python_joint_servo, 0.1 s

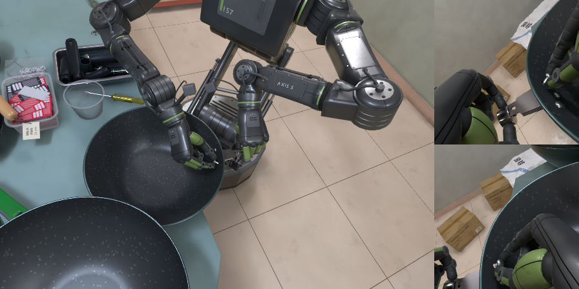R joints 64 20 -77 90 67 -35 72, 484 142 95, -32 76 -56, 95 30 -14, 0, tips 15 36 125, 16 58 126, 6 44 68, -10 41 61, -21 40 55. L joints 93 38 -112 132 42 -109 134, 419 200 85, 18 14 -97, -75 -62 -22, 12, tips 17 -28 107, 17 -65 109, 6 -44 63, -10 -43 57, -22 -42 51. Torso joints 276. Camera 849 244 750, -53 -15 -83, -48 86 16
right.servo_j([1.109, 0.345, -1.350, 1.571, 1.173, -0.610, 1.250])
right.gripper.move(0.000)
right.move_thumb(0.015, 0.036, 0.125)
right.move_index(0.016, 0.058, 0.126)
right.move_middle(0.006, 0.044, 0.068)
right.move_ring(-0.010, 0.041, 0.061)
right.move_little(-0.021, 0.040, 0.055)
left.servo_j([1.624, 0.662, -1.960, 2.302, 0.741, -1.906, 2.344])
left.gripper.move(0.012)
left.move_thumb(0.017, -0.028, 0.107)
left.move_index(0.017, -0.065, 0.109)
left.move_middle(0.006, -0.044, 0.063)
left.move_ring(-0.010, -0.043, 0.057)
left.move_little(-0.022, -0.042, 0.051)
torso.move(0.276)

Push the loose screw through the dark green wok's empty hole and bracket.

right.servo_j([1.108, 0.343, -1.349, 1.567, 1.181, -0.608, 1.244])
right.move_thumb(0.016, 0.041, 0.123)
right.move_index(0.017, 0.053, 0.125)
right.move_middle(0.006, 0.044, 0.069)
right.move_little(-0.021, 0.040, 0.054)
left.servo_j([1.624, 0.660, -1.960, 2.303, 0.741, -1.909, 2.344])
left.gripper.move(0.000)
left.move_thumb(0.016, -0.030, 0.106)
left.move_index(0.018, -0.059, 0.106)
left.move_ring(-0.010, -0.043, 0.056)
left.move_little(-0.022, -0.042, 0.052)
